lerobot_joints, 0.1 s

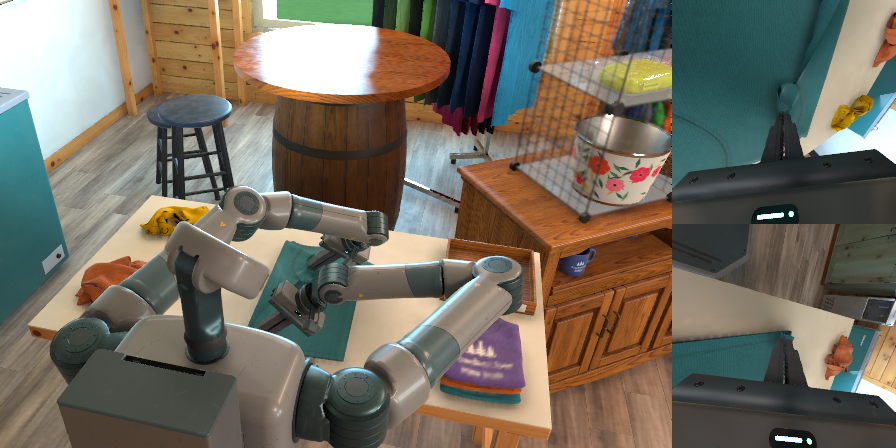R joints 93 35 -100 134 -100 37 -81, 409 59 26, -5 71 -70, -5 70 71, 4. L joints 103 -14 -120 58 -92 100 -102, 714 -1 26, 26 64 -73, -29 77 57, 3. Torso joints 528. Base. Camera -588 -347 1045, 82 18 -55, 23 -97 2
{"right_j1.pos": 93.4, "right_j2.pos": 34.5, "right_j3.pos": -100.5, "right_j4.pos": 134.0, "right_j5.pos": -100.4, "right_j6.pos": 37.0, "right_j7.pos": -81.3, "right_grip.pos": 3, "left_j1.pos": 102.7, "left_j2.pos": -13.9, "left_j3.pos": -120.5, "left_j4.pos": 57.9, "left_j5.pos": -92.0, "left_j6.pos": 100.0, "left_j7.pos": -102.2, "left_grip.pos": 2, "t1.pos": 528.3, "forward.pos": 0.0, "left.pos": 0.0, "turn_left.pos": 0.0}

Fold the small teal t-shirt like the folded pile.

{"right_j1.pos": 93.3, "right_j2.pos": 34.6, "right_j3.pos": -100.4, "right_j4.pos": 134.1, "right_j5.pos": -100.4, "right_j6.pos": 37.0, "right_j7.pos": -81.2, "right_grip.pos": 15, "left_j1.pos": 102.6, "left_j2.pos": -14.0, "left_j3.pos": -120.5, "left_j4.pos": 57.7, "left_j5.pos": -92.1, "left_j6.pos": 100.0, "left_j7.pos": -102.4, "left_grip.pos": 10, "t1.pos": 528.3, "forward.pos": 0.0, "left.pos": 0.1, "turn_left.pos": 0.0}
